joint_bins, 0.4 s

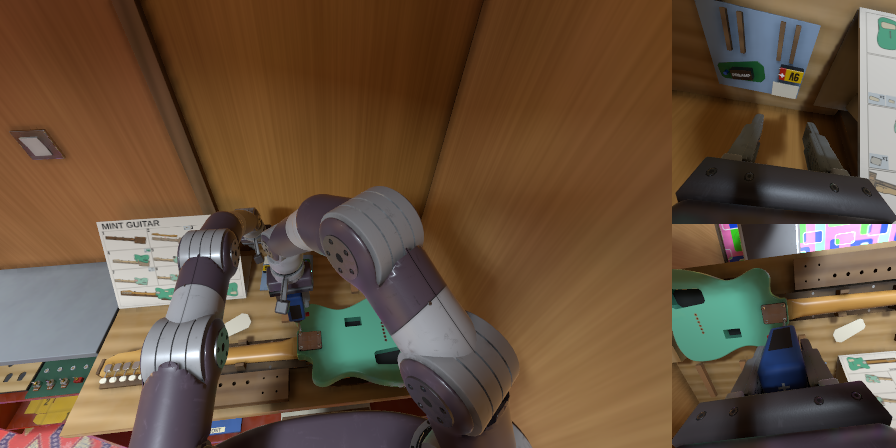R joints -36 28 15 94 -1 42 32, 405 54 258, 1 0 -100, -8 100 -1, 46. L joints -2 75 -3 56 2 27 -1, 708 169 147, 42 -2 -91, 3 100 -1, 56. Torso joints 803. Base. Camera 26 -7 883, 71 -8 -70, -10 -99 0

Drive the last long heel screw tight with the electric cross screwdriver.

132 109 133 148 128 123 132 98 128 128 128 128 128 128 128 152 128 128 128 128
